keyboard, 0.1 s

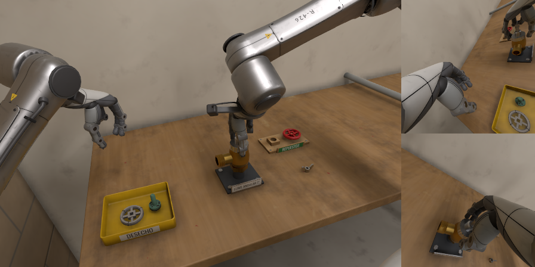R 72 384 521, 0 100 0, -3 0 100, 54, tips 13 15 134, 26 86 135, 7 85 135, -11 43 71. L -241 317 489, 0 100 0, -38 0 -93, 39, tips 14 -23 134, 25 -78 135, 7 -79 135, -11 -44 71. Base. Camera 510, -4 55 83, 100 7 0

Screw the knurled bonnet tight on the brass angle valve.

R> q9
